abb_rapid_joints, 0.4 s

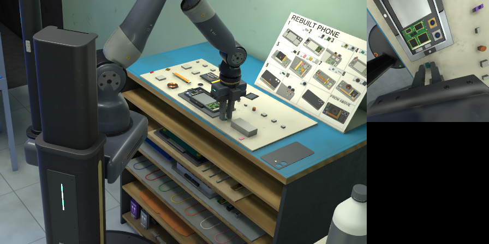R joints 55 38 101 0 41 77, 288 -327 25, 0 0 -100, 74 -68 0, 17. Torso joints 512. Base. Camera -1205 -588 879, 83 23 -51, 29 -95 6
MoveAbsJ [55.1,38.3,100.9,0.1,41.0,77.4], vmax, fine, tool0;
g_MoveTo 17.0;
Set_torso [512.5];
Set_base [0.0,0.0,0.0];

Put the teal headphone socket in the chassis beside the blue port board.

MoveAbsJ [55.1,38.4,100.9,0.1,40.8,77.4], vmax, fine, tool0;
g_MoveTo 8.0;
